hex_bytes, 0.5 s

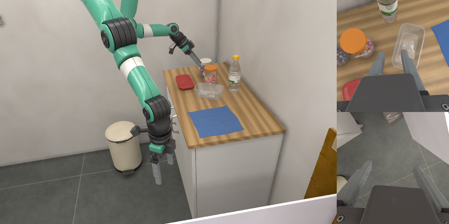R -61 622 571, 0 100 0, -42 0 -91, 80. L 128 586 1316, 58 81 -4, -6 0 -100, 31. Base. Camera 771, -4 56 82, 100 8 0

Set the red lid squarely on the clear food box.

8008008008008008000004703E58E699E67B77A9D4800800800
